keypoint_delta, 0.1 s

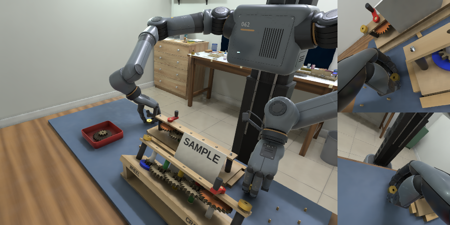R -77 430 772, 0 100 0, 97 0 22, 18, tips 17 30 123, 25 64 124, 6 65 124, -13 40 63. L 244 431 406, 0 100 0, 53 0 85, 18, tips 17 -30 123, 25 -65 124, 6 -64 124, -13 -41 63. Camera 1260, 1 45 89, 100 -3 0

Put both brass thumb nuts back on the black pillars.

R500499500515499504487499497t501511497i500494498m500495498r500500497 L500498500492500487508500512t501488497i499505499m500507498r500500497
